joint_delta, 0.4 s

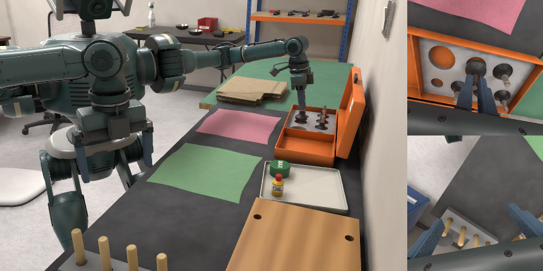R joints 109 24 -92 87 -73 96 -116, 474 -78 161, 0 0 -100, 0 100 0, 110. L joints 105 118 -89 99 81 -95 19, 223 658 78, 15 13 -98, -64 77 0, 10. Torso joints 261. Base. Camera 1051 -230 494, -78 46 -42, 50 86 1

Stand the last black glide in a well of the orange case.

L499502494501499507501498 B500500500
